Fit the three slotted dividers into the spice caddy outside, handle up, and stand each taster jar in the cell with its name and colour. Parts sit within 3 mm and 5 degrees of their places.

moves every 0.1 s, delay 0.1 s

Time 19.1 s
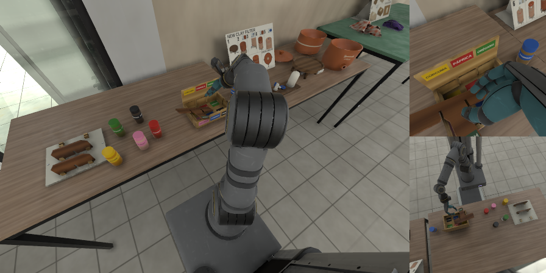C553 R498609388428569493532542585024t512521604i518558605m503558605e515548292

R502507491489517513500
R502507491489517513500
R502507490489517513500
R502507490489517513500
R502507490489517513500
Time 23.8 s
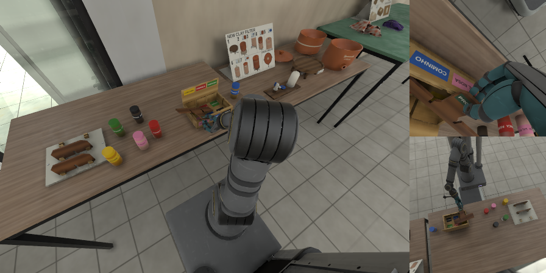C553 R495633373441518579480591464012t513527604i518553605m503550605e516546286

Rt500504500i500496500m500496500
Rt500504500i500496500m500496500
Rt500504500i500496500m500495500
Rt500499500i500495500m500499500
Ri500495500m500500499
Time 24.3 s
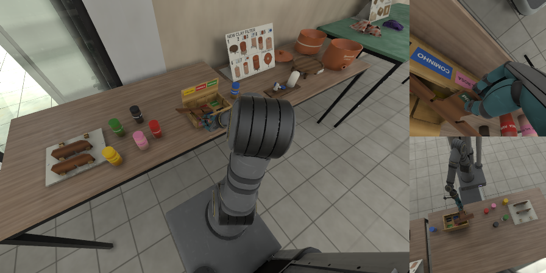C553 R495633374442518579480591464003t513530605i518547605m503545606e516547288

Rt500502499m500499499
Rt502518494i499493496m501493497
Rt504531485i498485491m501489495
Rt506539477i498478486m501486492
hold
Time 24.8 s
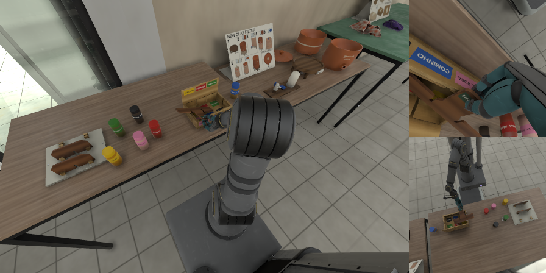C553 R495633374442518579480591464000t513532604i519544604m504544605e516547288

Rt505536478i497479487m500485491
Rt507535478
hold
hold
hold
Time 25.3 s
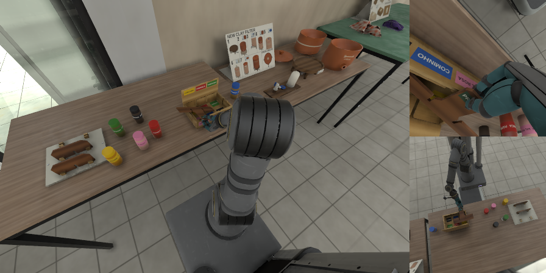C553 R495633374442518579480591464000t513533604i518544604m504544605e516547287

Rt506535478
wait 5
R500487500
R501472500
R501454499501499499500
R502446499502496497500
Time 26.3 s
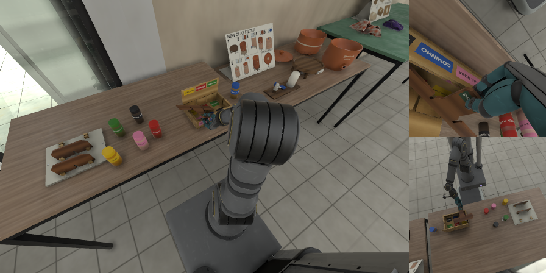C553 R495628374442518579480591464000t514533604i517544605m504544605e516546284

R503452501506492494500
R504465503510487491500
R505477504512484490500
R504483505513483489500
R504486506513483489500
